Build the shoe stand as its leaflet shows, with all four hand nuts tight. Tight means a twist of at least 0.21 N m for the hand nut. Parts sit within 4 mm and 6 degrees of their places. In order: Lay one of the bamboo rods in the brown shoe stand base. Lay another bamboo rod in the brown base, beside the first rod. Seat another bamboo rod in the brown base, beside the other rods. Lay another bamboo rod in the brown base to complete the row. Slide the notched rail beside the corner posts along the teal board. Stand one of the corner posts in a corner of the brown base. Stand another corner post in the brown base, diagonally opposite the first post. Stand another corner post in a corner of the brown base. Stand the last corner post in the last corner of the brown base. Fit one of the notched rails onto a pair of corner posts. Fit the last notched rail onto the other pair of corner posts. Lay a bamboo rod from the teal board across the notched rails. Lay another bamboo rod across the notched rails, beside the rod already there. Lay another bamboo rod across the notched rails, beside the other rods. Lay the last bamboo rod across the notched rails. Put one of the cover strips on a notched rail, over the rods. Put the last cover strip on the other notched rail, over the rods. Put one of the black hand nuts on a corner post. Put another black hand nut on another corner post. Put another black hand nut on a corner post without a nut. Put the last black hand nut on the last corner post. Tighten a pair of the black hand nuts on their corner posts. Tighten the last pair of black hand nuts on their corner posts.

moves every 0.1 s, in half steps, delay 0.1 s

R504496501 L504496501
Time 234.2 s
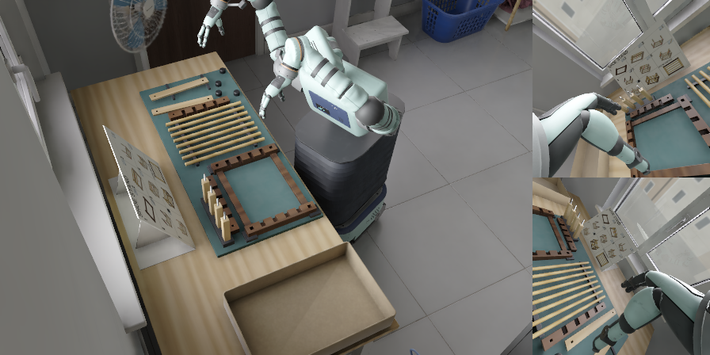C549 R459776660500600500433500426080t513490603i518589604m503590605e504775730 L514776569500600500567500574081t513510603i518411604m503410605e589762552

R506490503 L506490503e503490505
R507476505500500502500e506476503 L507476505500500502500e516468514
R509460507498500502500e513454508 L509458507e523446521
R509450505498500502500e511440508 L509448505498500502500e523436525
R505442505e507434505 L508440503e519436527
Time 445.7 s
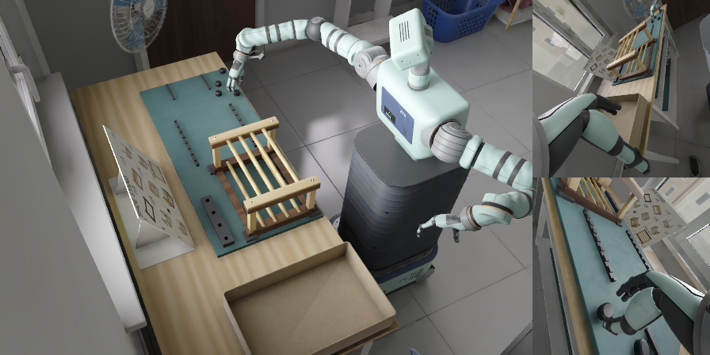C549 R478849680500600500444500417040t513513604i518566605m503566605e560791702 L630794459500600500597500475081t513510603i518411604m503410605e711774486

hold
hold
R502514500
R502530500
R502532500
R502526500
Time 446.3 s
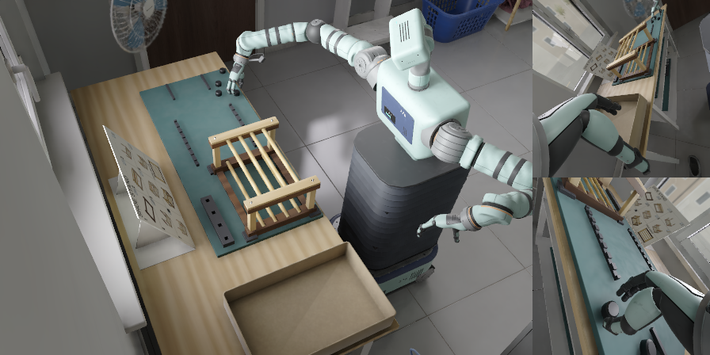C549 R478854680500600500444500417040t513513604i518566605m503566605e559794701 L630794459500600500597500475081t513510603i518411604m503410605e711774486

R502514500500502500500
hold
hold
hold
Rt500505500i500495500m500495500
hold
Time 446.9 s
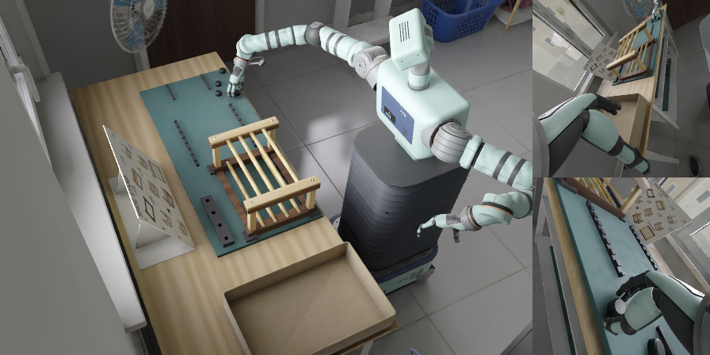C549 R478857680500600500443500418040t513513604i518566605m503566605e559797701 L630794459500600500597500475081t513510603i518411604m503410605e711774486

Rm500495500
Rt500504500i500496500m500495500
Rt500503500i500496500m500495500
Rt500503500i500496500m500495500
Rt500504500i500496500m500495500
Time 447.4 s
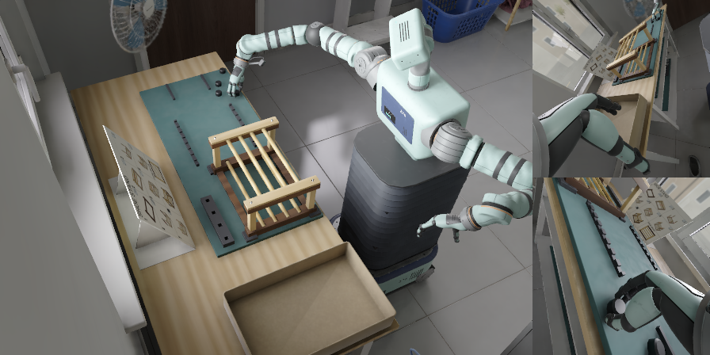C549 R478857680500600500443500418026t513519604i518558605m503558605e559797701 L630794459500600500597500475081t513510603i518411604m503410605e711774486

Ri500496500m500494500
Rt500499500i500496500m500500499
Rt500503499i499499500m500498499
Rt500510498i499497499m500497498
Rt501515496i499494498m500495498
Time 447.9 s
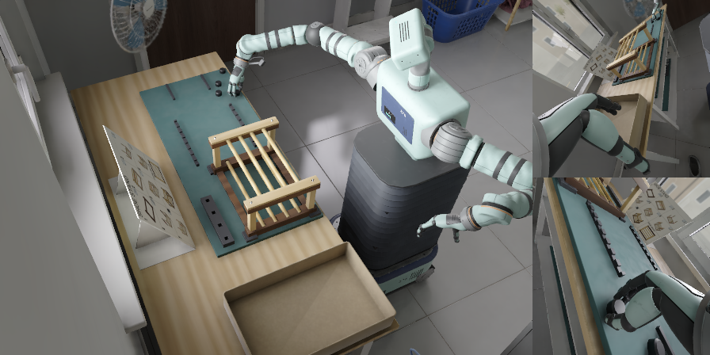C549 R478857680500600500443500418023t513519604i518555605m503555605e559796701 L630794459500600500597500475081t513510603i518411604m503410605e711774486

R505484497t501514497i500493498
R508460489500498500500t501514497i500492498m501494499
R517446466500492500500t500513497m501494498e507454511
R529444437500488500500t500511497i500493498
R537444418500486500500t500513497i499492498
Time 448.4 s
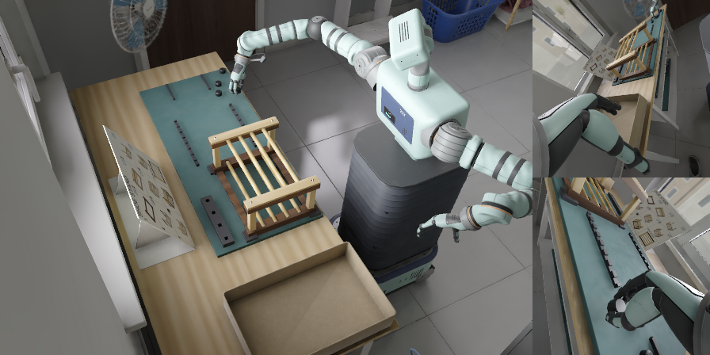C549 R480849675500600501447501415020t513522604i518555605m504555606e561791703 L630794459500600500597500475081t513510603i518411604m503410605e711774486

R540444411498484500500
R542446411498482500500
R542446411498482500500
R542446411498484498500
R541446409498484498500
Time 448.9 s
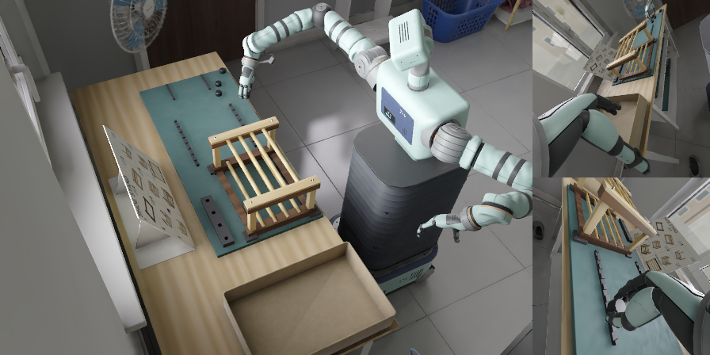C549 R491835651500600501460501408020t513522605i517555605m504555605e562777704 L630794459500600500597500475081t513510603i518411604m503410605e711774486

R541446409498482500500
R542446411498482500500
R542444411498484498500
R540444411498484498500
R540446411498484500500
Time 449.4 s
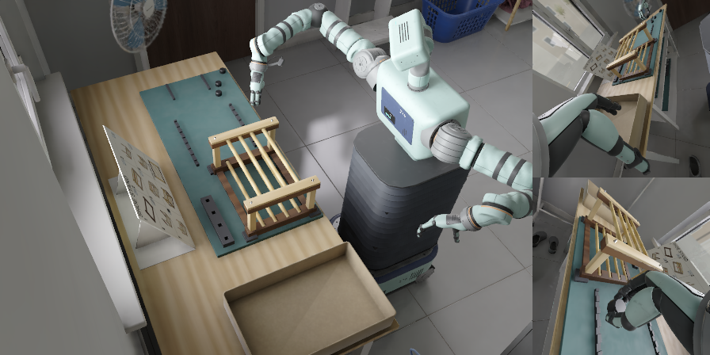C549 R502821626501600501474501403020t513522605i517555605m504555605e558775700 L630794459500600500597500475081t513510603i518411604m503410605e711774486

R540448411498484500500
R540450411498482500500
R540454413498482500500
R534472428498486500500t500509498i500496499m500496499
R523502453498492500500t500510498i500495499
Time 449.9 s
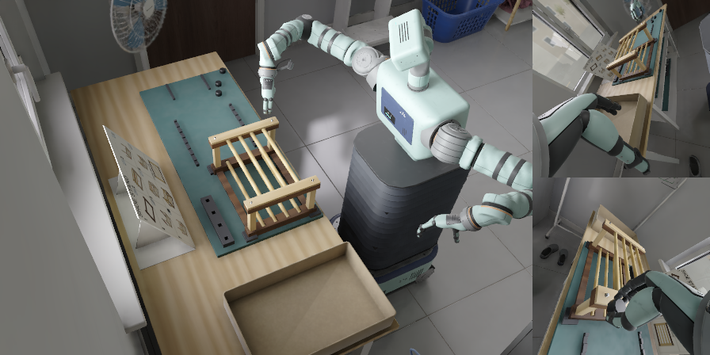C549 R512808602500600501490501401020t513522605i517555605m504555605e545781689 L630794459500600500597500475081t513510603i518411604m503410605e711774486

R513516476498496500500t500509498
R507510493
Ri500495498
hold
hold
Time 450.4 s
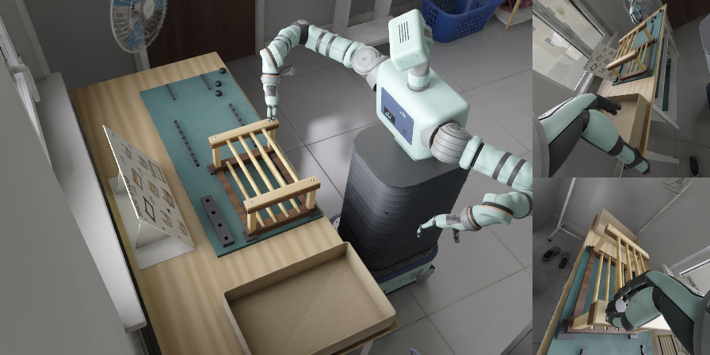C549 R515811597501600500493500400021t513521605i518555605m503555606e542784685 L630794459500600500597500475081t513510603i518411604m503410605e711774486

hold
hold
hold
R501498504
hold
hold
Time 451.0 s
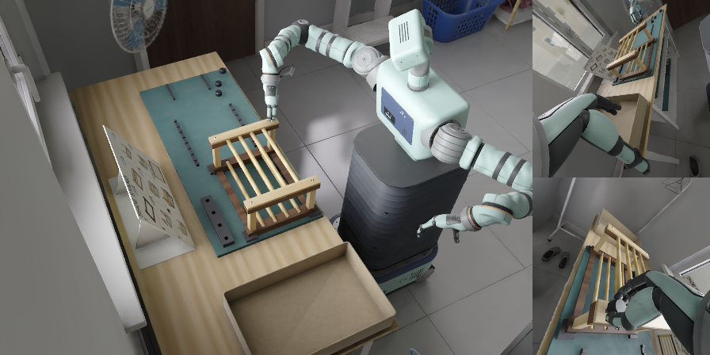C549 R515811597501600500493500400021t513521605i518555605m503555606e542784685 L630794459500600500597500475081t513510603i518411604m503410605e711774486

hold
R502502502
R502506502502500502500
R502506500
R504506501500500502500
R504506503500500502500
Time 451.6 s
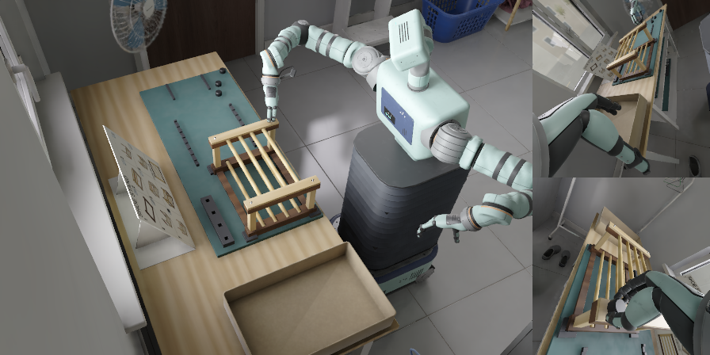C549 R515813597500600501493501400021t513521605i518555605m503555606e542785685 L630794459500600500597500475081t513510603i518411604m503410605e711774486

R502504502500502502500
R502502500500514500500
R502500500500530500500
R500500502500556500500t500510497
R500500502500580500500t501512497i500495499
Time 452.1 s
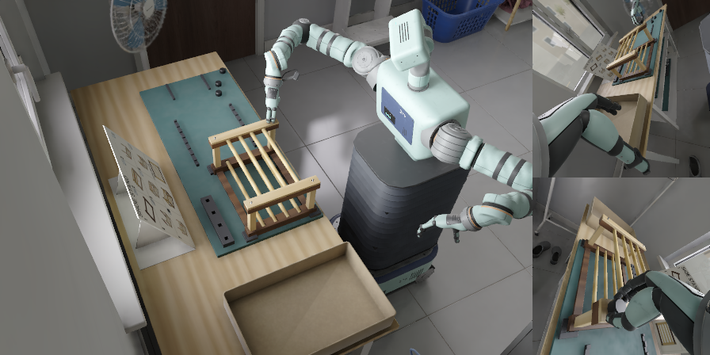C549 R515814597499600501476501403021t512521605i518555605m503555606e543784687 L631794459500600500597500475081t513510603i518411604m503410605e711774486

R502500502498594500500t501513496i500494498m500494498
R500500500498602500500t501514496
R500500500498604500500i499493498
R500500500500602502500
R500500502500596502500t502513497
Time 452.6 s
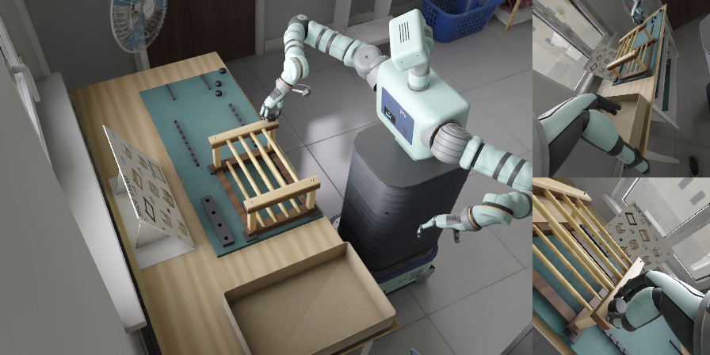C549 R515814597501600500409501460020t512522604i518554604m503555605e540777683 L630794459500600500597500475081t513510603i518411604m503410605e711774486

R500500502500582502500
R500498502502548500500
R502498502502518500500
hold
hold
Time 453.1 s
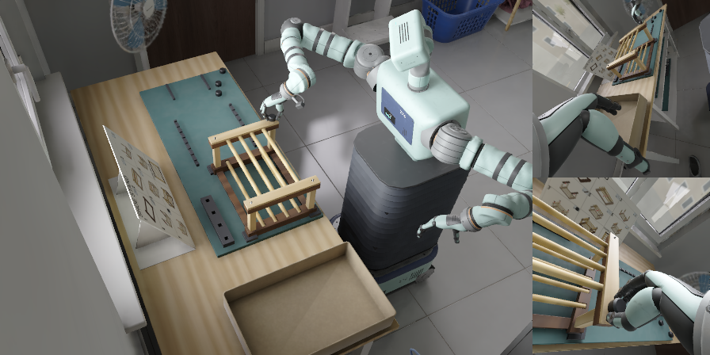C549 R514814597500600500400500508020t512522604i518555605m503555605e533772670 L630794459500600500597500475081t513510603i518411604m503410605e711774486

Rt501508498i500496499m500496499
Rt500503500i500499500m500499500
R502496502t500499500i500501500m500501500
R499492504t500499500i500501500m500501500
R494474511t500498500i500502500m500502500
R489456525t500498500i500502500m500502500
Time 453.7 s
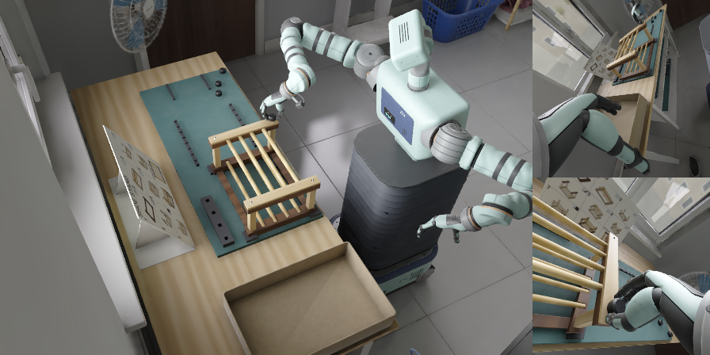C549 R514813597500600500400500507024t512520605i518557605m503557606e533772670 L630794459500600500597500475081t513510603i518411604m503410605e711774486

R475472551t500495500i500506500m500507500
R459502577t500494500i500507500m500508500
R452522588i500506500
R452530588i500504500
R452532586
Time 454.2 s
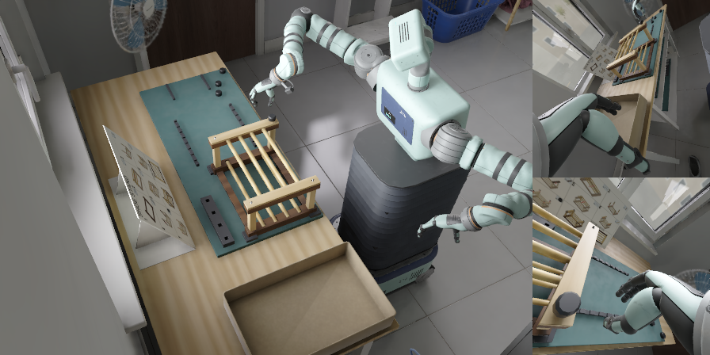C549 R504812614500600500400500507038t512514605i518564605m503565606e542770684 L631794459500600500597501475081t513510603i518411604m503410605e711774486

R452532586m501500499
R452532586
R454532587
R454534587
R454534587
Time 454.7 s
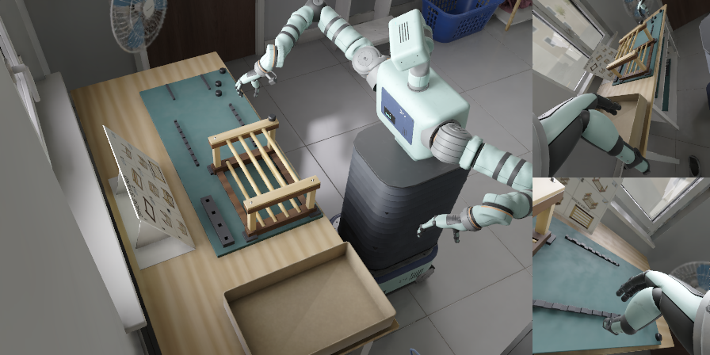C549 R491822638500600500400500507039t512513605i518565605m504565605e555767697 L630794459500600500597500475081t513510603i518411604m503410605e711774486

R452532586
R452532584
R454532585
R454534587
R452534586
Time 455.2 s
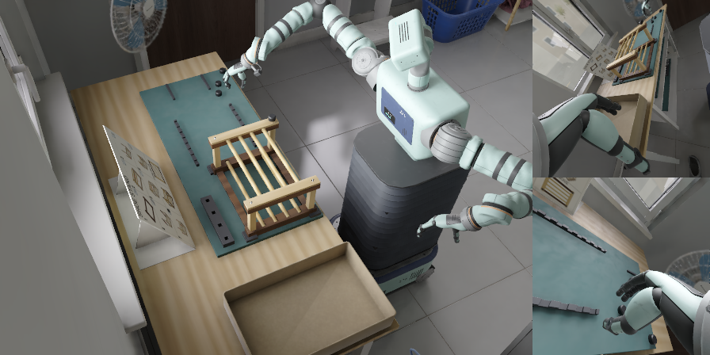C549 R477831661500600500400500507040t512513605i518565605m504565605e560765699 L630794459500600500597500475081t513510603i518411604m503410605e711774486

R452534584
R452534584
R455534583
R455534581
R458534575
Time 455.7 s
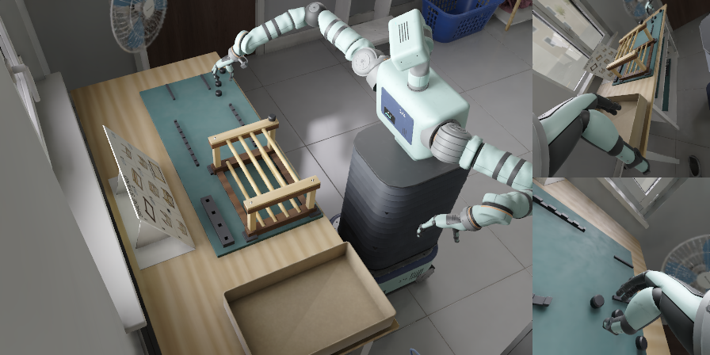C549 R463841685500600500400500507040t512513605i518565605m504565605e556773699 L630794459500600500597500475081t513510603i518411604m503410605e711774486

R471536553
R484536528
R495522509
R500506500
hold
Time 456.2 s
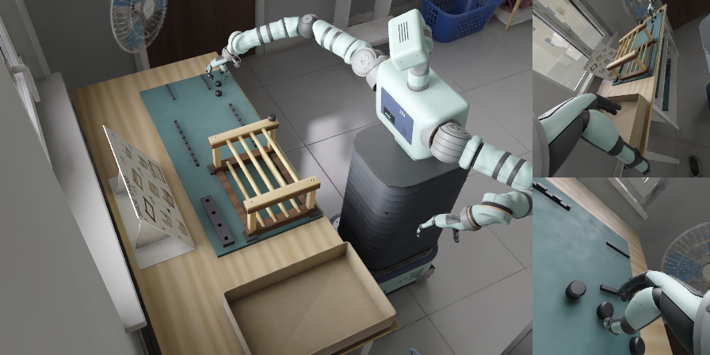C549 R457849695500600500400500507040t512513605i518565605m504565605e551784695 L630794459500600500597500475081t513510603i518411604m503410605e711774486

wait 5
R502496498
hold
R502496498
hold
hold
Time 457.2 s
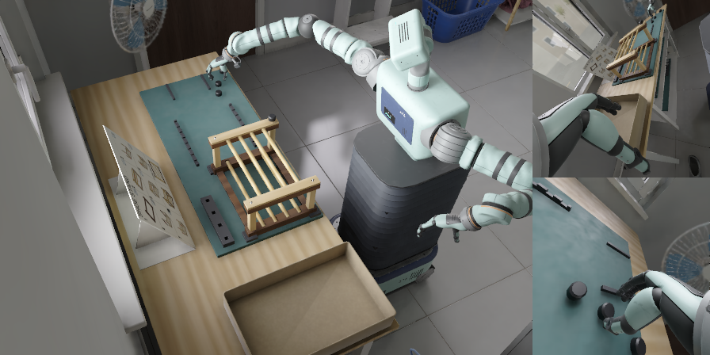C549 R457849695500600500400500507040t512513605i518565605m504565605e551784695 L630794459500600500597500475081t513510603i518411604m503410605e711774486

R500512500
R500528502498500500500
R500532502
R500526500
R502514500
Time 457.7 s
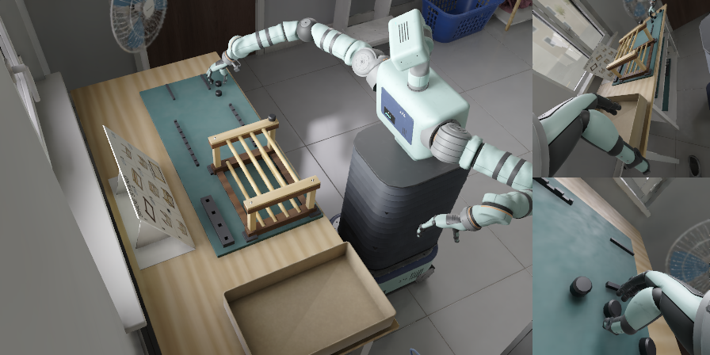C549 R457855695500600499400500507040t512513605i518565605m504565605e550787694 L630794459500600500597500475081t513510603i518411604m503410605e711774486

R504502501
hold
hold
Rt500503500i500498500m500498500
Rt500505500i500495500m500496500
Rt500505500m500496500
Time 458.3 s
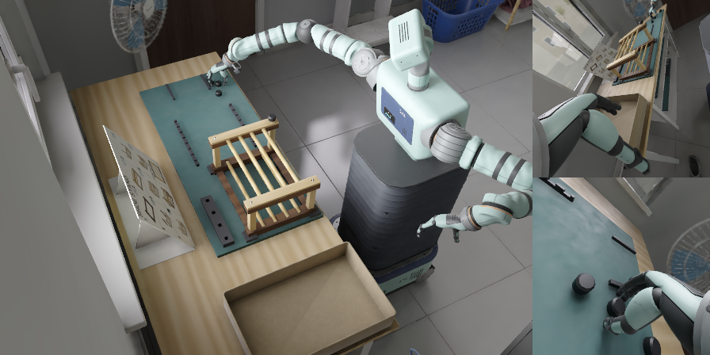C549 R457857695500600499400500507036t512515605i518563605m504564605e550789694 L630794459500600500597500475081t513510603i518411604m503410605e711774486

Rt500505500i500496500m500496500
Rt500505500i500496500m500496500
Rt500504500i500496500m500496500
Rt500504500i500496500m500496500
Rt500505500i500496501m500496501
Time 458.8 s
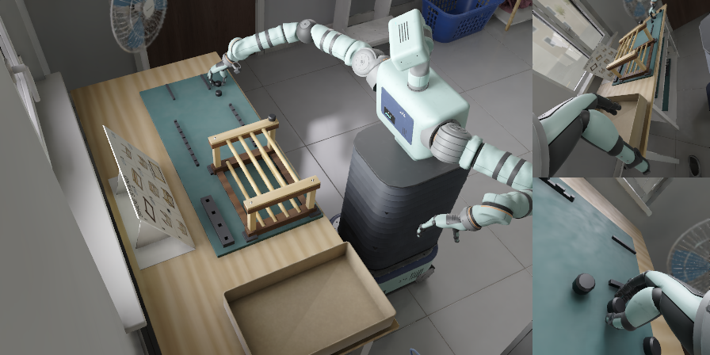C549 R457857695500600499400500507025t512521605i518558605m504558605e550789694 L630794459500600500597500475081t513510603i518411604m503410605e711774486

Rt500500499i500501500m500496500
Rt500504499i499499500m500500499
Rt501509497i499495498m500499498
Rt501515496i499492497m500497498
R502492498
R503474492500496500500t501512497i500492498m500496499
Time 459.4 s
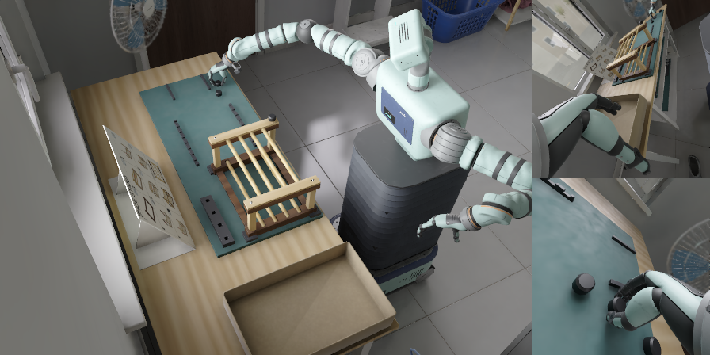C549 R457857695500600499400500507021t513523604i517557605m504557604e550789694 L630794459500600500597500475081t513510603i518411604m503410605e711774486

R503454480500492500500
R504448452500482500500
R506450424500472500500
R508454408500466500500
R507458402500464500500
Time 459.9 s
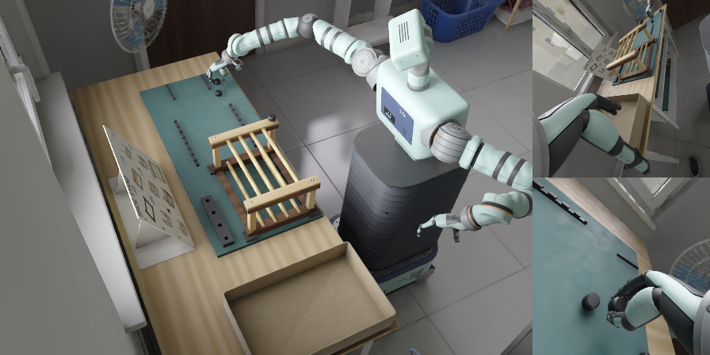C549 R458847685500600500400500494021t513523604i518556605m504557605e551783695 L630794459500600500597500475081t513510603i518411604m503410605e711774486

R507460400498464500500e489486488
R509460400498462500500e486492486
R509460402500462500500
R507462402500464500500
R507460402498464500500
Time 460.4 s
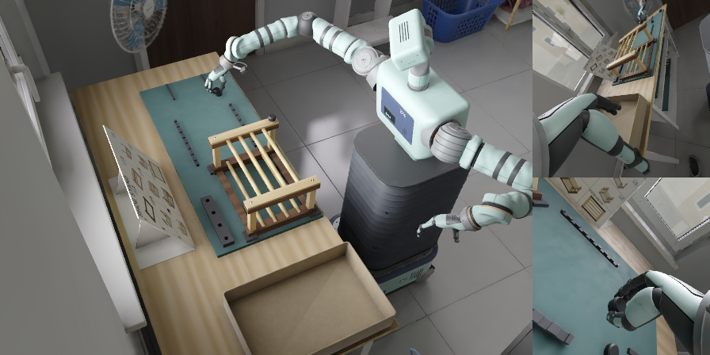C549 R460836655500600501409500458021t513523604i518556605m504557605e547780691 L630794459500600500597500475081t513510603i518411604m503410605e711774486

R507460402498462500500
R507462402500462500500
R509462404500464500500
R509460402498464500500
R507460402498464500500
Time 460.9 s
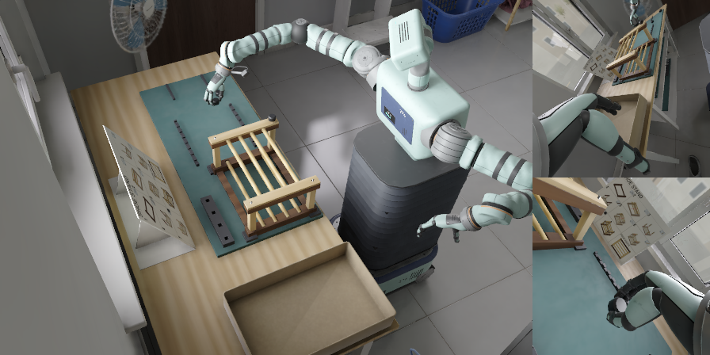C549 R461827631500600500427500432021t513523604i518556605m504557605e541783684 L630794459500600500597500475081t513510603i518411604m503410605e711774486

R507460404500464500500
R507462404500464500500
R509462404500464500500
R509460404500464500500e467488415
R509460402498464500500
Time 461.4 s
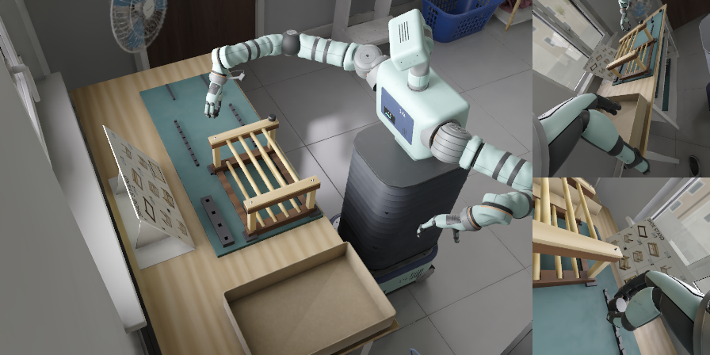C549 R463817604501600500455501411021t513523604i518556605m504557605e531784666 L630794459500600500597500475081t513510603i518411604m503410605e711774486

R507460402498466500500
R507464406500466502500
R508470412500468502500
R508494439500476500500
R507516467500486500500
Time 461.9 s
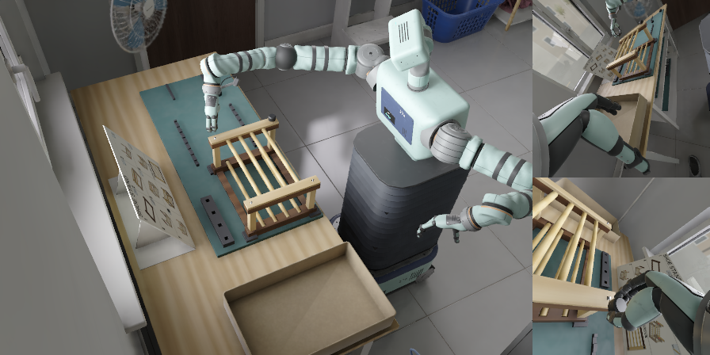C549 R464808577501600500487500401021t513523604i518556605m504557605e526779637 L630794459500600500597500475081t513510603i518411604m503410605e711774486

R504516488
R502504500500500502500
hold
hold
hold
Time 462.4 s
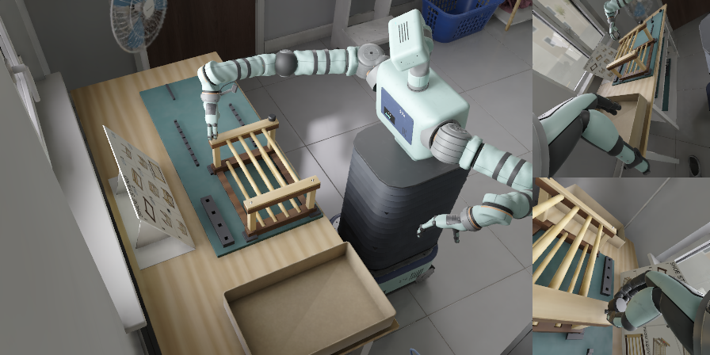C549 R465811573501600500493500400021t513523604i518556605m504557605e526779631 L630794459500600500597500475081t513510603i518411604m503410605e711774486

hold
hold
R503498506
hold
hold
